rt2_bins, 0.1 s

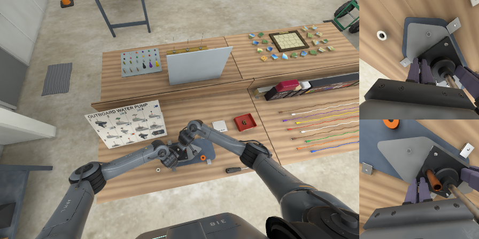R 359 -72 80, -3 4 -100, -60 80 5, 9. L 284 22 80, 3 -5 -100, 64 -76 5, 9. Base. Head -12 69. Camera 215 -11 966, 36 -7 -93, -20 -98 0

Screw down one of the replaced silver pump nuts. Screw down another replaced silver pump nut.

0 129 128 128 126 129 85 254 128 128 128 130 126 86 255 128 128 128 128 128
